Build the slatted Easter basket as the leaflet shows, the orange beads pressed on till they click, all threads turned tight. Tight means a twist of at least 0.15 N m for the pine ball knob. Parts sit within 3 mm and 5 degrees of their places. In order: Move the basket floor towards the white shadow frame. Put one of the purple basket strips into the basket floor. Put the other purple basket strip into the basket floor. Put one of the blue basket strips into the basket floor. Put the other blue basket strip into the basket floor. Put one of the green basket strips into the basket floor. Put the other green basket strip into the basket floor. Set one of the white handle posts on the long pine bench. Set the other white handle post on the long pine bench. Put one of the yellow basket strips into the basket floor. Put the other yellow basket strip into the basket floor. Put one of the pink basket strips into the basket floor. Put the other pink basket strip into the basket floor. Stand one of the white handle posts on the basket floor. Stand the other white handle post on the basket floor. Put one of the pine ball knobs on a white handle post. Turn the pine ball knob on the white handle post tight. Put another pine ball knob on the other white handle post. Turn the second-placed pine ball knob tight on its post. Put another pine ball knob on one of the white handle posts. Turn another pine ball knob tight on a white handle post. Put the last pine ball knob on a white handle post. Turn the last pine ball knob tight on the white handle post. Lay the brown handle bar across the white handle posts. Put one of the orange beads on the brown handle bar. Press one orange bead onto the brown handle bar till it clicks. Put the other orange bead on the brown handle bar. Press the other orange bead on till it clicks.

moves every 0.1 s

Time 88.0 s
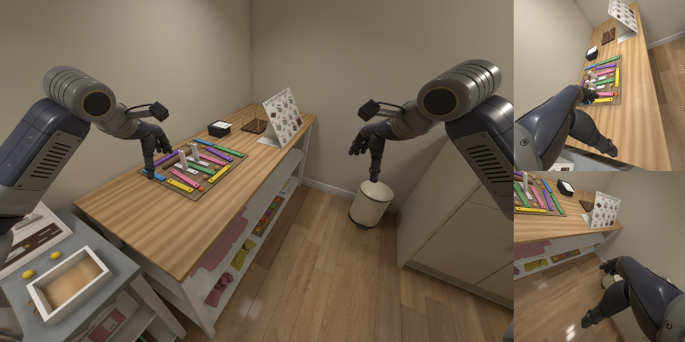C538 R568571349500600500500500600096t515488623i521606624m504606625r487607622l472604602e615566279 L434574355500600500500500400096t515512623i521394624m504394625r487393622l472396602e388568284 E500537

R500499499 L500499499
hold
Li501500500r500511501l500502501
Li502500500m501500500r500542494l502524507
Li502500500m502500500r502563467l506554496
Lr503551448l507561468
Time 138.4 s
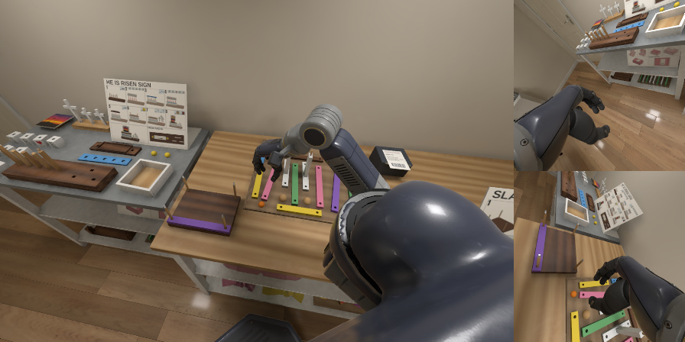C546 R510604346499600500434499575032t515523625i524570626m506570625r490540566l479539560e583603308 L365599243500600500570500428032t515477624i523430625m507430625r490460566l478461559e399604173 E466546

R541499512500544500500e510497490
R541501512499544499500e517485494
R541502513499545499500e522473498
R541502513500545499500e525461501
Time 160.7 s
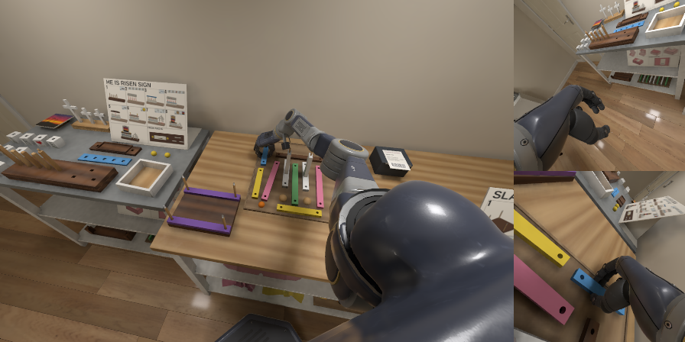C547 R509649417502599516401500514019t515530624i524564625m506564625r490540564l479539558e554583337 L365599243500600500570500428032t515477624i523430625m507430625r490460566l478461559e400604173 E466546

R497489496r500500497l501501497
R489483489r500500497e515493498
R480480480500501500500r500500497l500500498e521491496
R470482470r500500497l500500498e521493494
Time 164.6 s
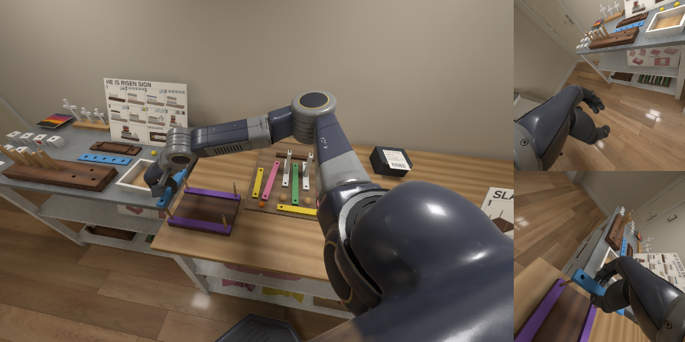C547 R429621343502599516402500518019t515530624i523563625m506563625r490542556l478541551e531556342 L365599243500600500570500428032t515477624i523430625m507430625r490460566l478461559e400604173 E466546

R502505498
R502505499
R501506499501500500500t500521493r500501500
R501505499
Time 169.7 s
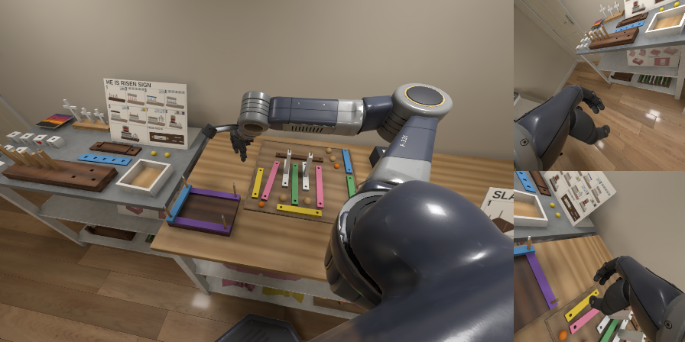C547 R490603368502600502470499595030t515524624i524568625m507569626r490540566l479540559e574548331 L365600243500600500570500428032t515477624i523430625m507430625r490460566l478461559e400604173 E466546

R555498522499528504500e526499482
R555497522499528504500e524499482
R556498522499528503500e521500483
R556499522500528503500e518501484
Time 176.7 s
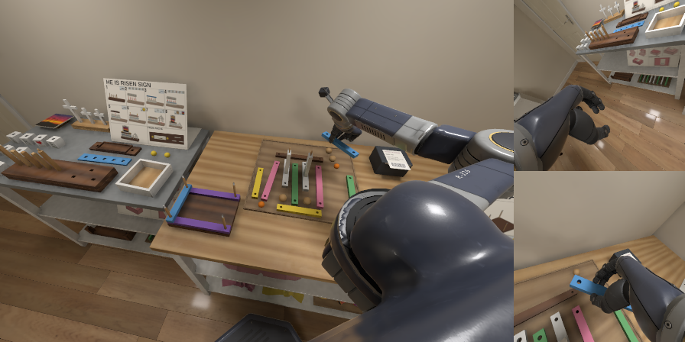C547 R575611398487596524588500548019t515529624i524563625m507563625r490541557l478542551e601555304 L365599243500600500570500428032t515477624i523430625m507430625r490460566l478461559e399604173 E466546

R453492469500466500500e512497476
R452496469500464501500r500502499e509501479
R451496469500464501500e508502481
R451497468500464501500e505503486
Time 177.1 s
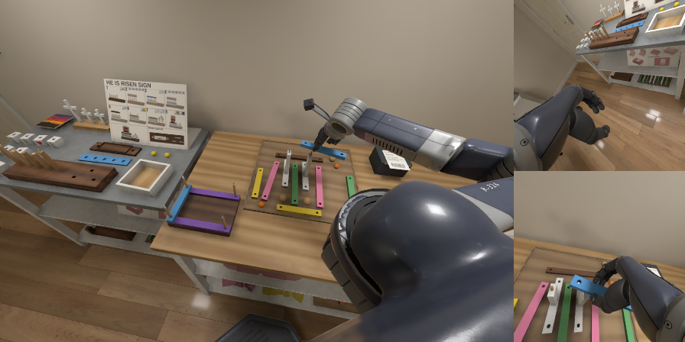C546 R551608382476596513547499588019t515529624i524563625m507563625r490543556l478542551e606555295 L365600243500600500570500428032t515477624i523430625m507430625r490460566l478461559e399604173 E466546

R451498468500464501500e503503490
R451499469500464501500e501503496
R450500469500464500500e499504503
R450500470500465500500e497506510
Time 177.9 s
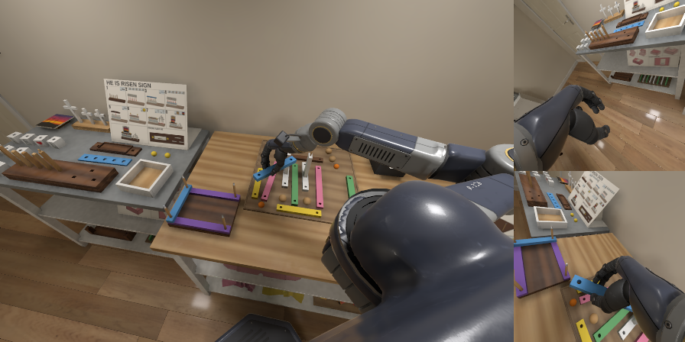C546 R507609354478596485444500583019t515529624i524563625m507563625r490543556l478542551e603560302 L365600243500600500570500428032t515477624i523430625m507430625r490460566l478461559e399604173 E466546

R450506469500466500500
R451509469500466500500e470516540
R453510470500467501500e465516539
R456511472500469501500e463516536
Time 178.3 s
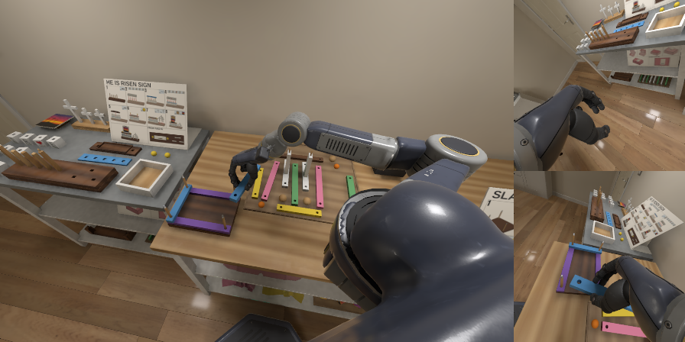C547 R486613340488596476410500544019t515529624i524563625m507563625r490543556l478542551e590567319 L365600243500600500570500428032t515477624i523430625m507430625r490460566l478461559e399604173 E466546

R466512477500476500500e468512528
R478513484500484500500
R490510492500492501500
R498506498
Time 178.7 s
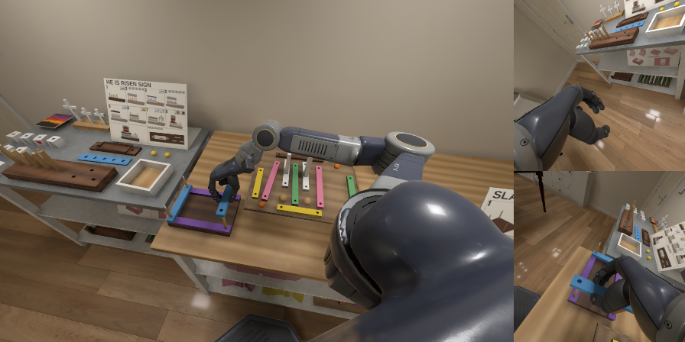C547 R476618333495596473402500519019t515529624i524563625m507563625r490543556l478542551e580572327 L365600243500600500570500428032t515477624i523430625m507430625r490460566l478461559e400604173 E466546

R501503499500500500500
hold
Rt503522493m498489496
hold
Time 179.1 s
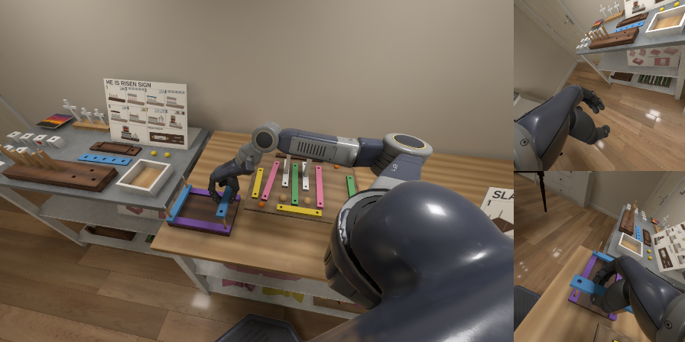C547 R475619333495596473402500518019t515529624i524563625m507563625r490543556l478542551e580573328 L365599243500600500570500428032t515477624i523430625m507430625r490460566l478461559e400604173 E466546

R501499500
hold
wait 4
R501500499
hold
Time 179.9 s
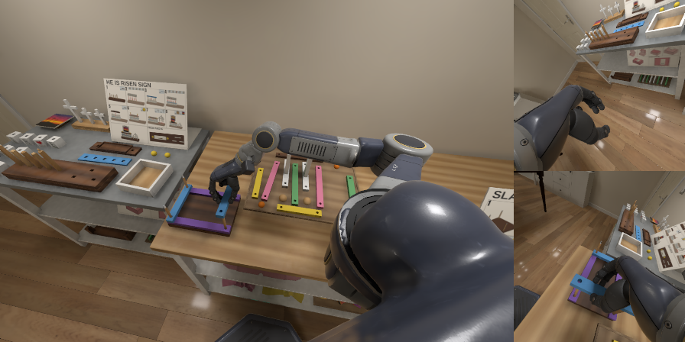C547 R475619333495596473402500518019t515529624i524563625m506563625r490543556l478542551e580573327 L365600243500600500570500428032t515477624i523430625m507430625r490460566l478461559e400604173 E466546

hold
R502501500502500501500
R502503500504500502500
R501505500
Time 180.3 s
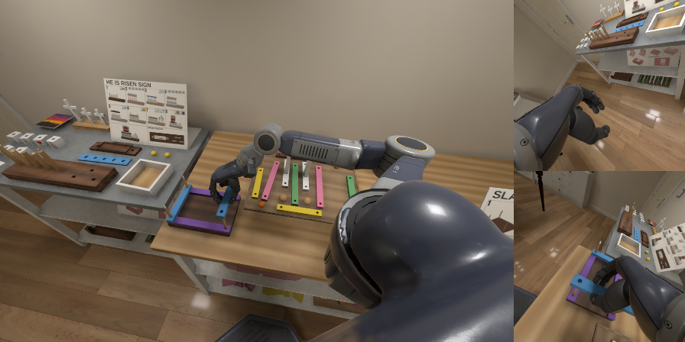C547 R476621334494597476402498518019t515529624i524563625m506563625r490543556l478542551e581573327 L365600243500600500570500428032t515477624i523430625m507430625r490460566l478461559e400604173 E466546

R501506500502500501500
R501507500
R501506499501500500500
R501504499502500499500
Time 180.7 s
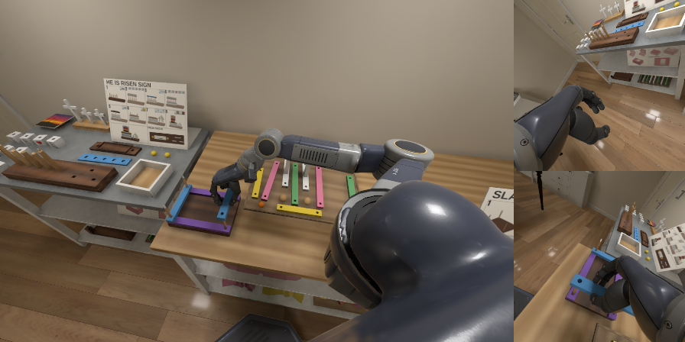C547 R476623334493597478402497518019t515529624i524563625m506563625r490543556l478542551e581575326 L365600243500600500570500428032t515477624i523430625m507430625r490460566l478461559e400604173 E466546

R501502498t502522492m500490496
R501501499501500500500
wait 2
R500499499
hold
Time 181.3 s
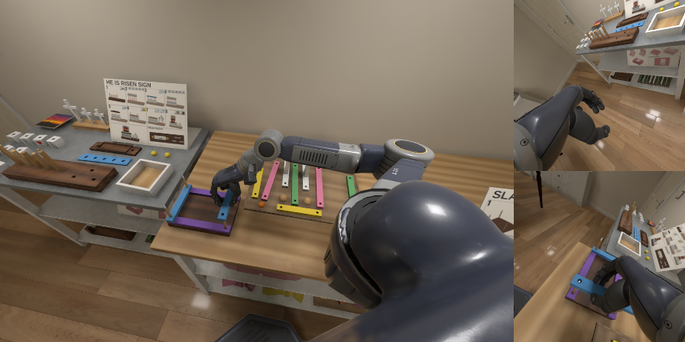C547 R476624334494598479402497518019t515529624i524563625m506563625r490543556l478542551e581575326 L365600243500600500570500428032t515477624i523430625m507430625r490460566l478461559e400604173 E466546

hold
R501502499t502525491i498487495m499488495
R501505500t502530488i498485494m499486494
R500510500499500500500e498502501
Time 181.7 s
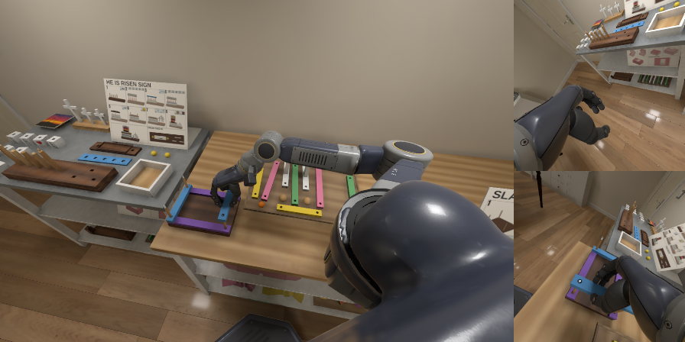C546 R476626334494598479402497518018t515530624i524562625m506563625r490543556l478542551e581576326 L365600243500600500570500428032t515477624i523430625m507430625r490460566l478461559e400604173 E466546

R500515500t503531488i498485495
R501519500
R501521500i498490497m500484493
R501525499
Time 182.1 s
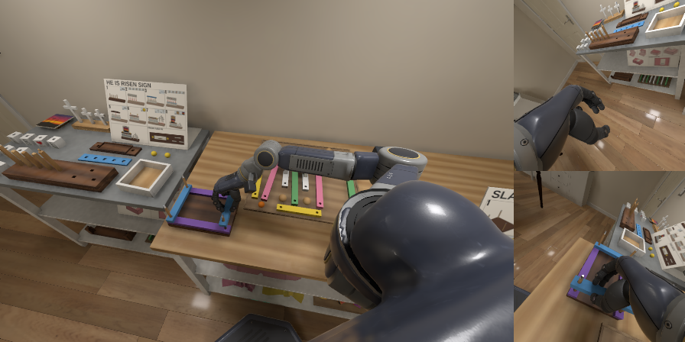C546 R475633334492597478402496518016t515529624i524558624m507562625r490543556l478542551e580580325 L365600243500600500570500428032t515477624i523430625m507430625r490460566l478461559e399604174 E466546

R501524500i498489496
R502530500
R502535500e496511499
R499502504500500500500
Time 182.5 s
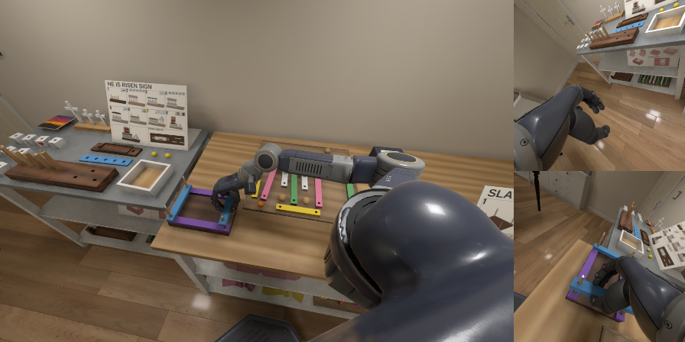C546 R474634336489597478402494519017t514527625i524557622m507560625r490543556l478542551e580582326 L365600244500600501570500428032t515477624i523430625m507430625r490460566l478461559e399605175 E466546

hold
hold
R501503499
hold
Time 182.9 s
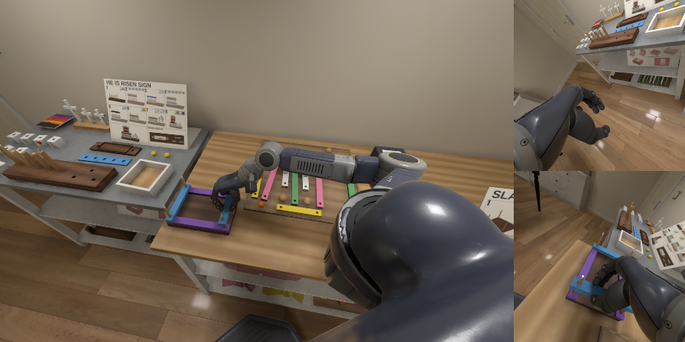C546 R474633335489597478402493519017t514528625i524557623m507561626r490543556l478542551e581582324 L365600243500600500570500428032t515477624i523430625m507430625r490460566l478461559e399604174 E466546

L500500499
R500502500
R501501499
R501500499500500499500
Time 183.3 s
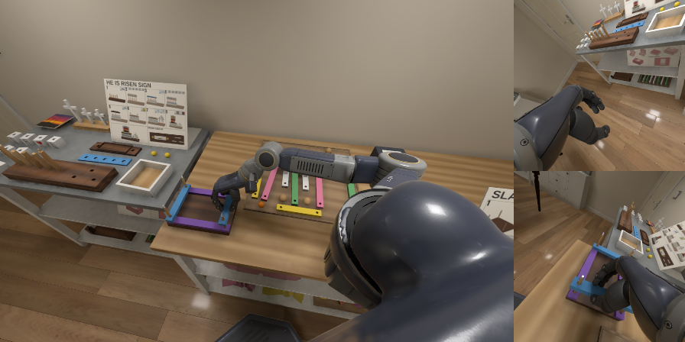C546 R474633335489597478402493519017t514528625i524557623m507561626r490543556l478542551e581582324 L365600243500600500570500428032t515477624i523430625m507430625r490460566l478461559e399604173 E466546

R501499499
R502499499500500501500
R502499499499500503500
R502499500497500504500t504531487i498489496m498485492
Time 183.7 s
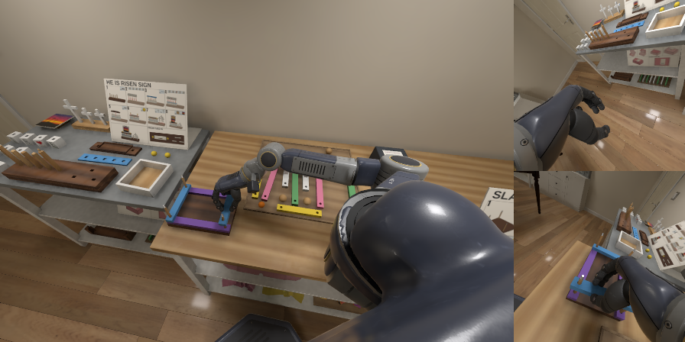C547 R475633335486596476402491520016t514529625i524558624m507562626r490543556l478542551e582583322 L365600243500600500570500428032t515477624i523430625m507430625r490460566l478461559e400604173 E466546

R502498500496500505500
R502499500497500505500
R502502500
R501504500500500502500t504529489m499483491
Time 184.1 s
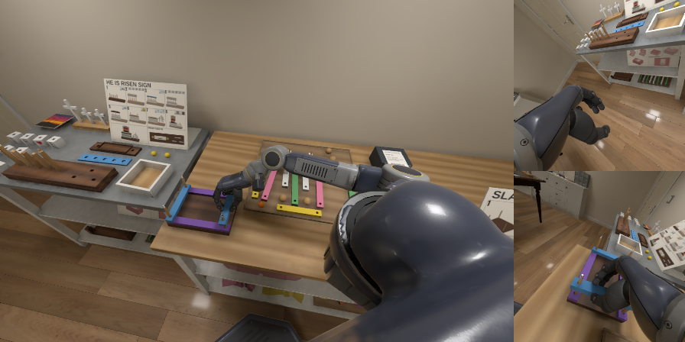C546 R475633335481594473403486520016t514530624i524559624m506563626r490543556l478542551e583588319 L365600243500600500570500428032t515477624i523430625m507430625r490460566l478461559e400605173 E466546

R500506499e500502499
R500508499
R501509499
R501510499
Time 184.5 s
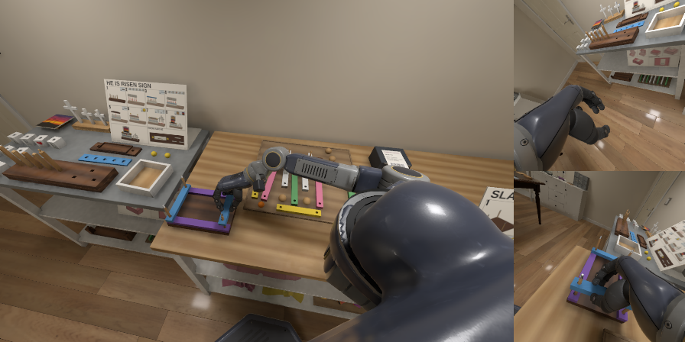C546 R475633335479594473403484520016t515530624i524559624m507563626r490543556l478542551e583588319 L365600243500600500570500428032t515477624i523430625m507430625r490460566l478461559e399605174 E466546

Rt504530488i497489496m499484493
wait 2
R500509500500500498500t503528489i498490496m499485493
Rt502514496i499495498m499492497
R501509500500500499500t501500500i500501500m500500501
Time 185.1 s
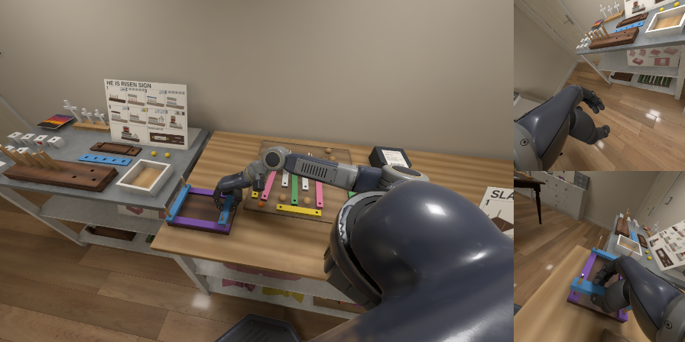C546 R474633335480594473403485520017t514530624i523559624m507563626r490543556l478542551e583588320 L365600243500600500570500428032t515477624i523430625m507430625r490460566l478461559e399605174 E466546

Rt500498500i500502500m500502500
Rt500498500i500503501m500503500
Rt500497500i500505501m500504499
R501508500t500496500i500510502m500506500r500498502l500499502
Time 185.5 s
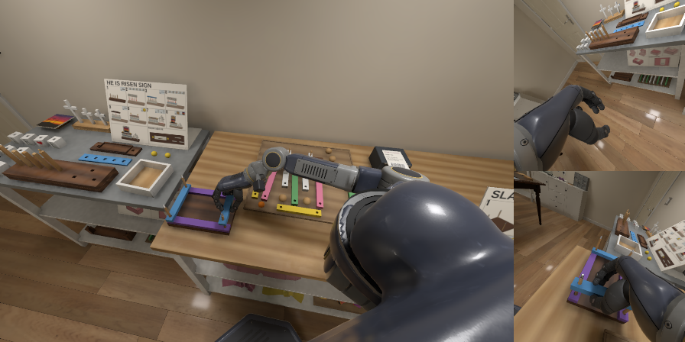C546 R475633335479594472403484520022t515526624i524559623m506567626r490543556l478542551e583589319 L365600243500600500570500428032t515477624i523430625m507430625r490460566l478461559e399605174 E466546

Rt500496500i500513503r500499504l500499503
Rt500498500i500515503m500502499r500498507l501498506
Ri500513502l500499504
Rt501501500i500501500r500500504
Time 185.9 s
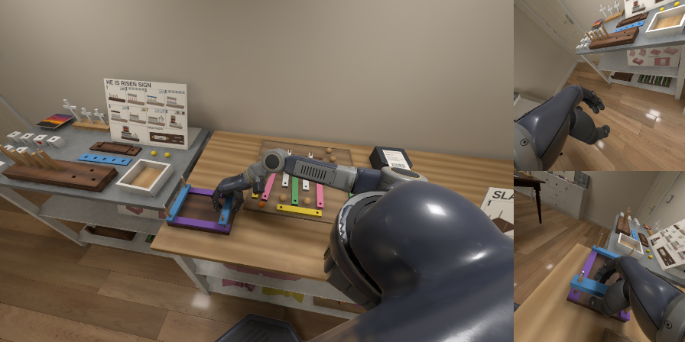C547 R475635335480594472403485520034t514523624i523574626m507570625r490541562l479539556e583589318 L365600243500600500570500428032t515477624i523430625m507430625r490460566l478461559e400604173 E466546

Ri500497500r500500502l500500502
Ri500495500r500500502
R501499500502500499500
R501499503504500497500r500500502l500500502
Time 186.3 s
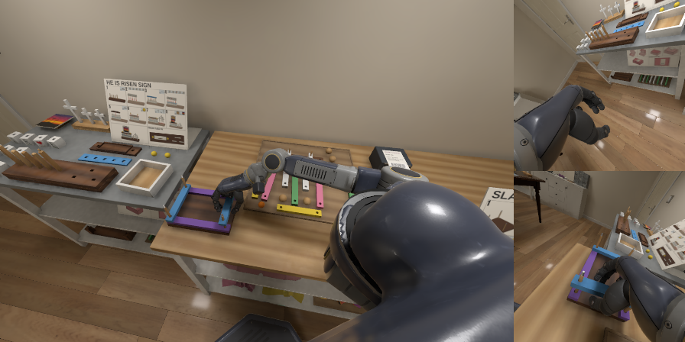C546 R475635335480594473403486520032t515524624i523571626m507570625r490541564l478539558e583589319 L365600243500600500570500428032t515477624i523430625m507430625r490460566l478461559e400604173 E466546

R501498506507500494500r500499501
R502496508510500492500r500499501
R502496509512500491500
R501496509513500491500l501500500e492475515
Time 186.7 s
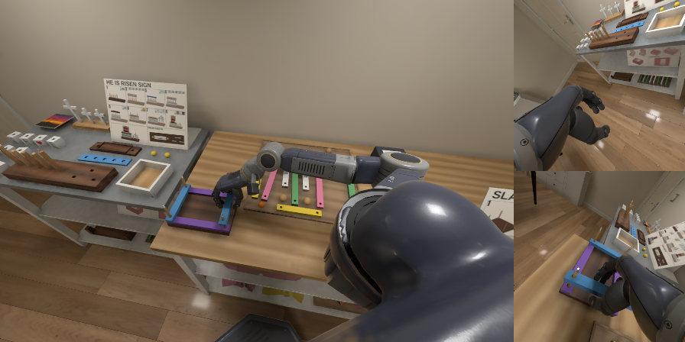C547 R476634339492599487402494519032t515524624i523570626m507570625r490540566l478539559e581581324 L365600243500600500570500428032t515477624i523430625m507430625r490460566l478461559e400605173 E466546

R501497508511500493500e493478512
R501497505508500495500
R501498503505500497500
hold
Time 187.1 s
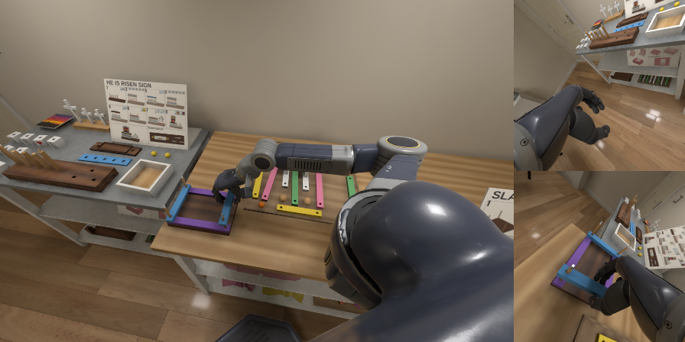C546 R476633342500600500402500518032t515524624i523570626m507570625r490540566l479539559e579574328 L365600243500600500570500428032t515477624i523430625m507430625r490460566l478461559e400605173 E466546

hold
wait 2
Rt500505500i500494500m500496500
hold
Ri500493499m500496500
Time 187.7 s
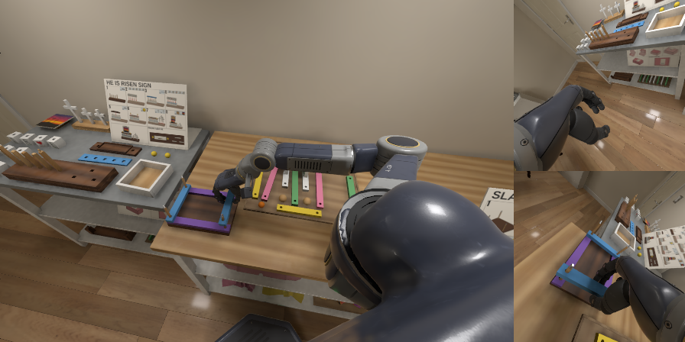C547 R476634343500600500402500518027t515526624i524567626m507568625r490540566l479539559e579574328 L365600243500600500570500428032t515477624i523430625m507430625r490460566l478461559e400605173 E466546

Rt500504500i500498499m500495500
Rt500504500
Rt499500500m499500500
Rt500510497i499493499m499496498r500500499l500500499
Rt502519493i499489497m499492496r500500497l500500497
Rt503525491i498486496m500488495
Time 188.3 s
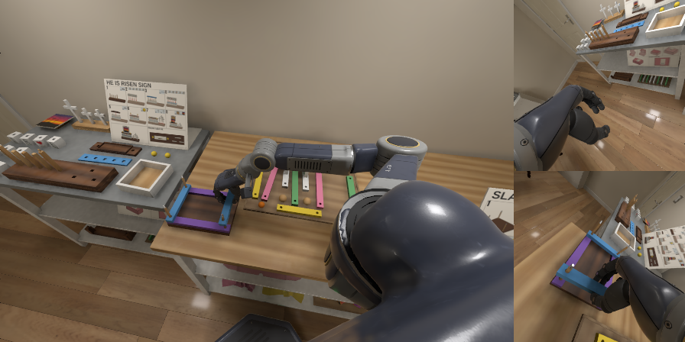C547 R476634342500600500402500518019t515530624i524564625m506565625r490540564l479540558e579574328 L365600243500600500570500428032t515477624i523430625m507430625r490460566l478461559e400605173 E466546

R501501499r500500497
R501503499i498486495r500500497l501501498
R501506499l501501498
R501508499500500499500r500500497l501501498
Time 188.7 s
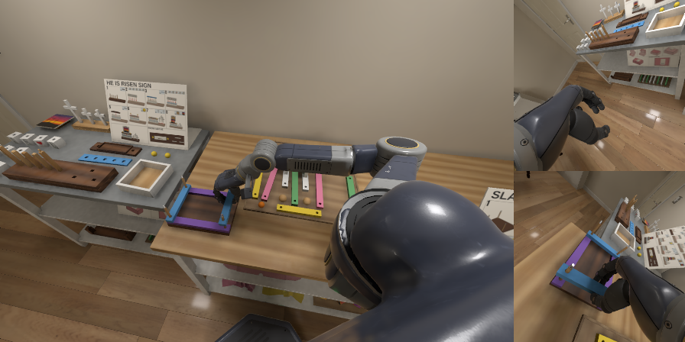C546 R476634343500600500402500519018t515530624i524563625m506564624r490540561l479540555e579574328 L365600243500600500570500428032t515477624i523430625m507430625r490460566l478461559e400605173 E466546

R502509499i498487496r500500497l500500498
R502510500
R502510500r500501497l500500498
hold
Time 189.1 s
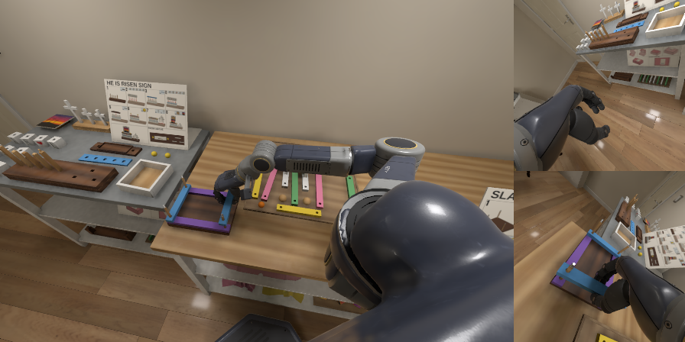C546 R476635343500600500402500519018t515530624i524563625m507564624r491540558l479541553e578575328 L365600243500600500570500428032t515477624i523430625m507430625r490460566l478461559e400605174 E466546

hold
Rt502517495i498491498m499493498
Rt501505499i500497500m500498500r500500501
Rt500499500i500501500m500501500
Rt500498500i500502500m500502500
